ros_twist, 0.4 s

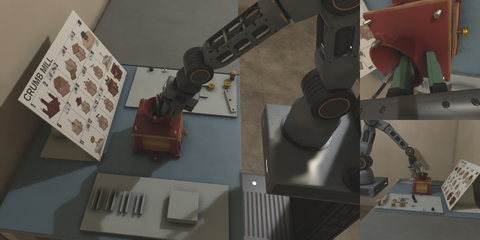R 487 45 143, 38 -1 -92, -92 1 -38, 22. Base. Camera 398 614 782, 7 -64 -77, -99 -12 2

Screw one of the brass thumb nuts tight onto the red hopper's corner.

twist: {linear: {x: -0.021, y: -0.003, z: 0.047}, angular: {x: 0.00, y: 0.00, z: 0.00}}
gripper: {position: 0.022}
cmd_vel: {linear: {x: 0.000, y: 0.000}, angular: {z: 0.000}}
